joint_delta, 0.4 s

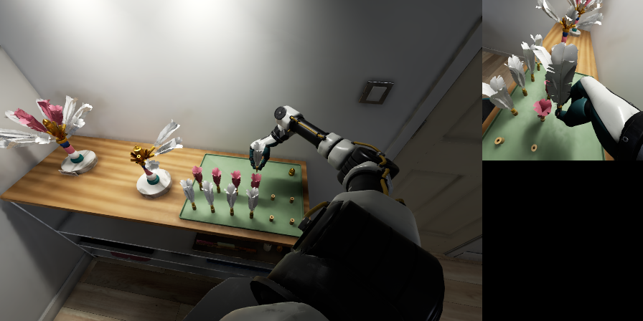R joints 4 64 76 104 -74 -37, 380 -495 957, -19 36 -91, 90 44 -2, 0, tips 15 35 124, 16 55 125, 6 45 63, -10 41 57, -22 41 52. Torso joints 447. Base. Head -46 46. Camera 47 -65 1551, 49 -50 -72, -72 -70 0

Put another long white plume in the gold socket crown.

R637384605292396595499t502511497i502489496m500500500r500500500l500501499 B500500500 E501500
